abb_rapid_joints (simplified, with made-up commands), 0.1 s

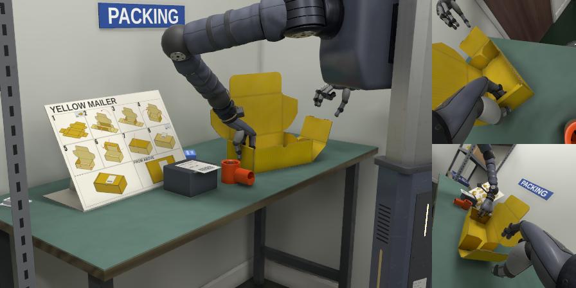R joints 66 67 -96 96 -22 37 81, 482 -209 180, 12 45 -88, 25 85 47, 68, tips 15 5 124, 24 87 125, 6 89 125, -10 40 66, -21 39 59. L joints 74 45 -115 94 104 -28 -54, 460 155 47, 5 7 -100, -7 99 7, 3, tips 17 -36 123, 23 -54 122, 7 -54 121, -10 -43 54, -22 -42 51. Torso joints 763. Base. Camera -991 974 486, 87 -43 -23, -44 -90 0
T_ROB_R: MoveAbsJ [66.4,66.6,-95.5,95.6,-21.5,37.5,80.5], v10, fine, tool0;
T_ROB_R: g_MoveTo 68.3;
T_ROB_R: Set_thumb [15.2,4.6,124.4];
T_ROB_R: Set_index [23.7,86.7,125.4];
T_ROB_R: Set_middle [6.3,89.2,125.1];
T_ROB_R: Set_ring [-10.1,40.0,65.9];
T_ROB_R: Set_little [-21.1,39.1,59.4];
T_ROB_L: MoveAbsJ [73.9,45.1,-114.7,93.6,103.5,-28.0,-53.9], v10, fine, tool0;
T_ROB_L: g_MoveTo 3.1;
T_ROB_L: Set_thumb [16.6,-35.6,123.5];
T_ROB_L: Set_index [23.5,-53.8,122.4];
T_ROB_L: Set_middle [6.7,-53.6,121.5];
T_ROB_L: Set_ring [-10.3,-43.2,54.0];
T_ROB_L: Set_little [-22.5,-42.1,50.9];
Set_torso [762.9];
Set_base [0.0,0.0,0.0];

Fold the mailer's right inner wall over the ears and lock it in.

T_ROB_R: MoveAbsJ [53.8,68.5,-87.1,92.3,-7.5,38.4,64.8], v600, fine, tool0;
T_ROB_R: g_MoveTo 60.0;
T_ROB_R: Set_thumb [15.2,11.6,124.4];
T_ROB_R: Set_index [23.7,83.7,125.4];
T_ROB_R: Set_middle [6.3,87.2,125.1];
T_ROB_R: Set_ring [-10.2,39.9,65.9];
T_ROB_R: Set_little [-20.8,39.1,59.4];
T_ROB_L: MoveAbsJ [71.0,44.4,-113.8,90.7,106.1,-28.2,-57.5], v150, fine, tool0;
T_ROB_L: g_MoveTo 0.5;
T_ROB_L: Set_thumb [21.5,-76.1,100.5];
T_ROB_L: Set_index [20.8,-42.1,117.2];
T_ROB_L: Set_middle [5.2,-42.2,116.0];
T_ROB_L: Set_ring [-10.3,-42.8,55.7];
T_ROB_L: Set_little [-22.0,-42.1,51.1];
Set_torso [761.6];
